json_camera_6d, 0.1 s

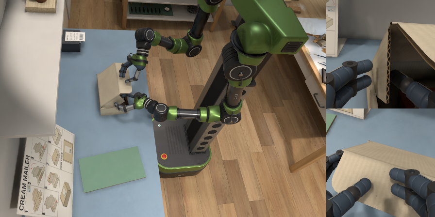R -194 -159 1383, -65 67 37, -58 -74 34, 24, tips 0 -21 146, 12 20 147, -12 20 147. L -234 -35 1403, -100 2 4, 0 -85 53, 21, tips 0 20 145, 12 -19 146, -12 -19 146. Base. Camera 1313, 17 -52 -84
{"right": {"position": [-0.194, -0.159, 1.383], "rotation": [-0.502, -0.005, -0.865, -0.575, -0.745, 0.339], "gripper": 0.024, "thumb": [0.000, -0.021, 0.146], "index": [0.012, 0.020, 0.147], "middle": [-0.012, 0.020, 0.147]}, "left": {"position": [-0.234, -0.035, 1.403], "rotation": [-0.042, -0.527, -0.849, 0.004, -0.850, 0.527], "gripper": 0.021, "thumb": [0.000, 0.020, 0.145], "index": [0.012, -0.019, 0.146], "middle": [-0.012, -0.019, 0.146]}, "base": [0.000, 0.000, 0.000]}

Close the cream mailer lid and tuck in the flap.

{"right": {"position": [-0.194, -0.158, 1.383], "rotation": [-0.503, -0.007, -0.865, -0.575, -0.744, 0.340], "gripper": 0.024, "thumb": [0.000, -0.021, 0.146], "index": [0.012, 0.020, 0.147], "middle": [-0.012, 0.020, 0.147]}, "left": {"position": [-0.233, -0.036, 1.403], "rotation": [-0.046, -0.528, -0.848, -0.001, -0.849, 0.529], "gripper": 0.024, "thumb": [0.000, 0.021, 0.145], "index": [0.012, -0.019, 0.146], "middle": [-0.012, -0.019, 0.146]}, "base": [0.000, 0.000, 0.000]}
